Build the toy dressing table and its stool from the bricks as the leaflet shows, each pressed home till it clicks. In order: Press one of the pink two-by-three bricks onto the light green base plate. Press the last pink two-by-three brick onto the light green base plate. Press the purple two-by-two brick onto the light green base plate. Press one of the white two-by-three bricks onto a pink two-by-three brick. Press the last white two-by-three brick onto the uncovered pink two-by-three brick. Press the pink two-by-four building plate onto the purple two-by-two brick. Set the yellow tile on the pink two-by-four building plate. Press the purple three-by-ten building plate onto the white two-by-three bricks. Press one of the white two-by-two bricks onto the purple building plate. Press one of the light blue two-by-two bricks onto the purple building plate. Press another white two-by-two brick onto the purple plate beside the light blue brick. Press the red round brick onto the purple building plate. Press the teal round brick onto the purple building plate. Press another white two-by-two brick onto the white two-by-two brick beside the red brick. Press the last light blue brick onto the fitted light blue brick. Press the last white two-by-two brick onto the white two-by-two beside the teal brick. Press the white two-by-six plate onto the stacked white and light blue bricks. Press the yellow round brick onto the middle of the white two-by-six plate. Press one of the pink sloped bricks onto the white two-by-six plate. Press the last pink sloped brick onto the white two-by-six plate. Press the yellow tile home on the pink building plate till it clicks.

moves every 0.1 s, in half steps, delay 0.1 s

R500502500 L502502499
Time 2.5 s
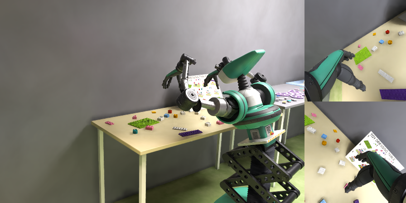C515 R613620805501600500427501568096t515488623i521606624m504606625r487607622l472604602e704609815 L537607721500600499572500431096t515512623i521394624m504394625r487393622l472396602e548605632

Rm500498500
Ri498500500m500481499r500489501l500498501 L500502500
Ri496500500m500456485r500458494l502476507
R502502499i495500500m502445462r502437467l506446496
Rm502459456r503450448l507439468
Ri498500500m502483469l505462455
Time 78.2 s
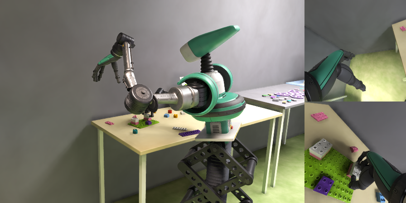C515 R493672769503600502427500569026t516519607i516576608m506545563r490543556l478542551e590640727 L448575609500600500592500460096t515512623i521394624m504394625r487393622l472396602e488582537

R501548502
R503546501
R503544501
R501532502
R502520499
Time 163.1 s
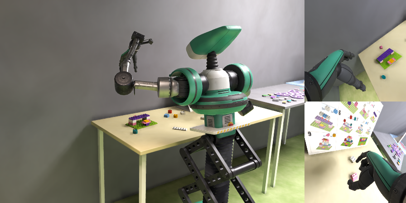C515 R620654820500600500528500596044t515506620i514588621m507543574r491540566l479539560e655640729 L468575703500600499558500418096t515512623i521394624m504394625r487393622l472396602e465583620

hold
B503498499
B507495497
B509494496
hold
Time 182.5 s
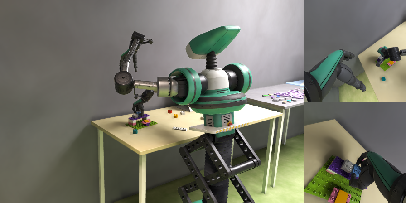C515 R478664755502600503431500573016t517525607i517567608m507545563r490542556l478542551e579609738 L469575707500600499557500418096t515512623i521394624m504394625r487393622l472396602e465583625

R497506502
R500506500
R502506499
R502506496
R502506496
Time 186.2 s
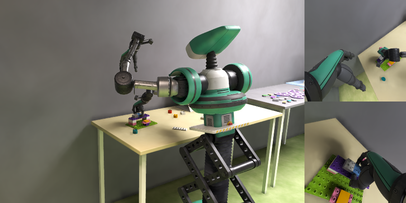C515 R478665754502600503431500573020t516523606i517570608m507545563r490542556l478542551e579619732 L469575707500600499557499418096t515512623i521394624m504394625r487393622l472396602e465583624

R505440501t498488508i498512506m500499506r500498506l501498505e503450536
R520418506500498500500t499486513i499512512m500500506l500499503e520442551
R540410511500496500500t500491511m500500506l501499505e536450560
R567418518497494499500t499496506i500505506m500500505r500500502l500499504e562470563
R591438522497494499500m499499504r500500502e580488561
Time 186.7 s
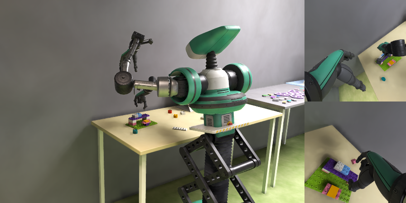C515 R483647756502600503430499571043t515507619i515585620m507544571r490540562l479540556e583609742 L468575707500600499557500418096t515512623i521394624m504394625r487393622l472396602e465583624

R606458527497494499500t500500501r500500502e593506553
R610474527499494498500t501499500r500500502l501500501
R614484529500494500500m500500501r500500502
R614486529
R615488531499496498500
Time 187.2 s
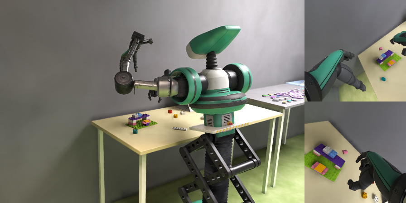C515 R509638762501600503427499568044t515506620i515587621m506543574r490540565l479539559e607611755 L469575707500600499557500418096t515512623i521394624m504394625r487393622l472396602e465583624

R614486529499494498500
R614488529499494498500
R614488529497494499500e617480504
R615486531
R615486531500496500500
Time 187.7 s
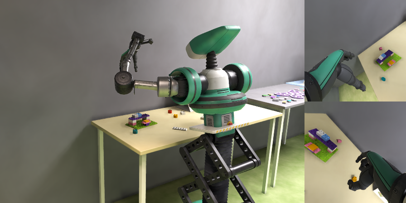C515 R537635770501600502424500565044t515506620i515587621m506543574r490540566l479539559e635611758 L469575707500600499557500418096t515512623i521394624m504394625r487393622l472396602e465583624

R614486529500494500500
R614488529499494498500
R614488529499494498500
R613488527500494500500
R613488527500494500500
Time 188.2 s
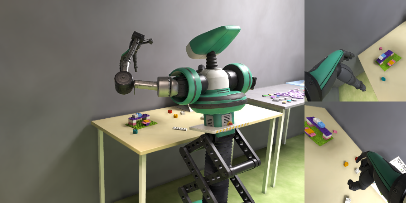C515 R566631777501600502421500561044t515506620i515587621m506543574r490540566l479539559e665602751 L469575707500600499557500418096t515512623i521394624m504394625r487393622l472396602e465583624

R611494528497496499500
R608512528497496499500
R601536527500494500500
R582568523500494500500
R557592517
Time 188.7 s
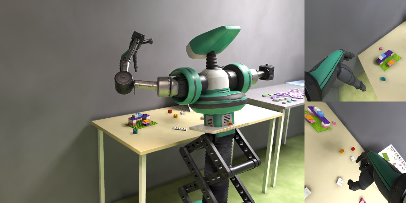C515 R592634784500600501418500557044t515506620i515587621m506543574r490540566l479539559e687582734 L469575707500600499557500418096t515512623i521394624m504394625r487393622l472396602e465583624

R530610507497496499500
R512614504500494500500
R503606501500494500500
R500590500
R500566500500498500500
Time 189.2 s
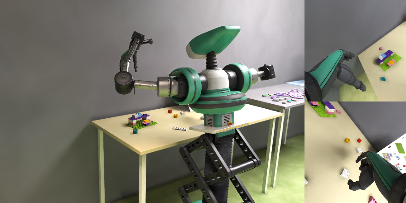C515 R598659786500600500416500554044t515506620i515587621m506543574r490540566l479539559e688582733 L469575707500600499557500418096t515512623i521394624m504394625r487393622l472396602e465583624

R499546498
R500526500
R499514498
R500506500
R500504500
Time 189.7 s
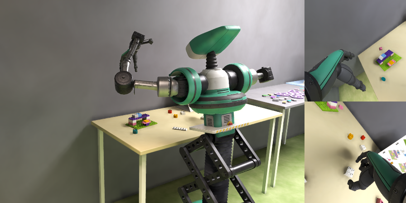C515 R598668785500600500415500553044t515506620i515587621m506543574r490540566l479539559e686587735 L469575707500600499557500418096t515512623i521394624m504394625r487393622l472396602e465583624

hold
hold
R499518498t500504495i500495493
R500534496t500505492
R499544494t500505492i500496492
R498542497t501504493i501496493
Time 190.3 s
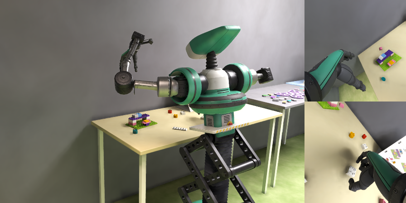C515 R598671785500600500415500553038t515510616i515582616m506543574r490540566l479539559e685588736 L469575707500600499557500418096t515512623i521394624m504394625r487393622l472396602e465583624

R499534498t501505494i501496494
R499524498i501496496
R499514498t500504498i500496499
R500508500t501504499i501496500
Rt501505499i501495500
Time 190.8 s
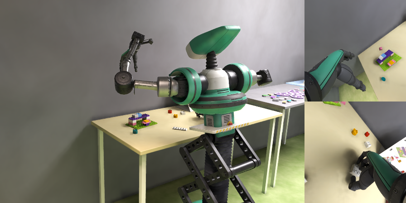C515 R598678785500600500415500553028t516517607i516576608m506543574r490540566l479539559e684592737 L469575707500600499557500418096t515512623i521394624m504394625r487393622l472396602e465583624

Rt501505500i501495500
Rt500503500i500495500
Rt500502500i500495500
Ri500495500
Rt501503500i501495500
